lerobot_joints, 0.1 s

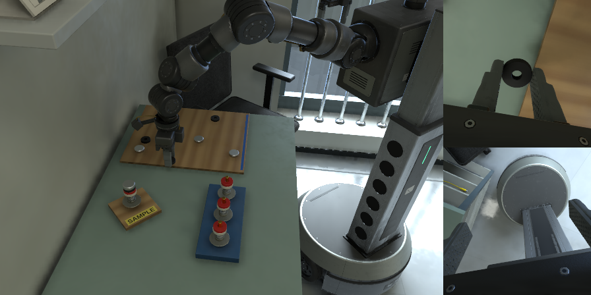R joints 140 -5 -93 112 -60 42 -142, 311 56 1075, 0 0 -100, 0 -100 0, 110. L joints -1 118 -66 83 -24 34 -42, 174 801 846, 0 0 -100, 78 -63 0, 31. Torso joints 637. Base. Camera -642 1152 1616, 64 -42 -64, -53 -85 2
{"right_j1.pos": 139.7, "right_j2.pos": -4.9, "right_j3.pos": -92.7, "right_j4.pos": 112.2, "right_j5.pos": -59.7, "right_j6.pos": 42.0, "right_j7.pos": -142.4, "right_grip.pos": 100, "left_j1.pos": -0.9, "left_j2.pos": 118.1, "left_j3.pos": -66.0, "left_j4.pos": 83.2, "left_j5.pos": -24.3, "left_j6.pos": 34.0, "left_j7.pos": -41.5, "left_grip.pos": 29, "t1.pos": 637.4, "forward.pos": 0.0, "left.pos": 0.0, "turn_left.pos": 0.0}

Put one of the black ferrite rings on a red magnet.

{"right_j1.pos": 139.8, "right_j2.pos": -4.9, "right_j3.pos": -92.6, "right_j4.pos": 112.2, "right_j5.pos": -59.7, "right_j6.pos": 41.9, "right_j7.pos": -142.3, "right_grip.pos": 100, "left_j1.pos": 5.9, "left_j2.pos": 121.5, "left_j3.pos": -77.7, "left_j4.pos": 85.4, "left_j5.pos": -20.1, "left_j6.pos": 35.5, "left_j7.pos": -44.4, "left_grip.pos": 23, "t1.pos": 637.4, "forward.pos": 0.0, "left.pos": -0.1, "turn_left.pos": 0.0}
